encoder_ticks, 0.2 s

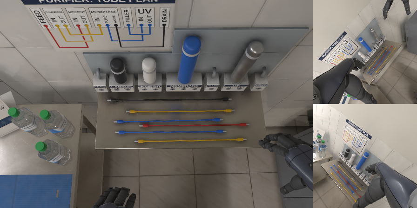R joints 19 93 -45 82 75 -89 24, 525 5 551, 3 24 -97, 79 59 16, 96, tips 15 -12 123, 21 106 124, 4 106 125, -13 107 122, -28 104 102. L joints 88 102 -24 113 110 -112 38, 303 304 563, 0 0 -100, -100 0 0, 96, tips 15 12 123, 21 -106 124, 4 -106 125, -13 -107 122, -28 -104 102. Torso joints 774. Base. Camera 375 246 1212, 31 10 -95, 30 -95 0
2263,3110,1541,2983,2904,1035,2324,96,15,-12,123,21,106,124,4,106,125,-13,107,122,-28,104,102,3048,3214,1772,3334,3303,777,2486,96,15,12,123,21,-106,124,4,-106,125,-13,-107,122,-28,-104,102,774,0,0,2048

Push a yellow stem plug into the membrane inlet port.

2263,3111,1541,2982,2905,1034,2324,96,15,-12,123,21,106,124,4,106,125,-13,107,122,-28,104,102,3048,3215,1772,3333,3304,776,2486,96,15,12,123,21,-106,124,4,-106,125,-13,-107,122,-28,-104,102,774,0,0,2048
